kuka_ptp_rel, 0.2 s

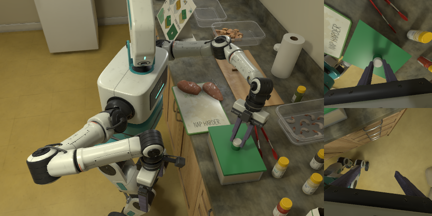R joints 33 111 -9 126 -60 99 -149, 269 -395 159, 0 0 -100, 0 -100 0, 128. L joints 109 3 -97 59 -59 86 -55, 508 -57 133, -9 -24 -97, 94 -35 0, 34. Torso joints 343. Base. Camera 451 -846 1048, -23 66 -71, 94 34 2

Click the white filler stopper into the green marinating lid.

R: PTP_REL {A1 0.06, A2 0.00, A3 -0.07, A4 0.02, A5 -0.01, A6 -0.01, A7 -0.01}
L: PTP_REL {A1 -0.08, A2 0.01, A3 -0.03, A4 0.08, A5 -0.06, A6 -0.11, A7 0.03}
L: GRIP(1.4)
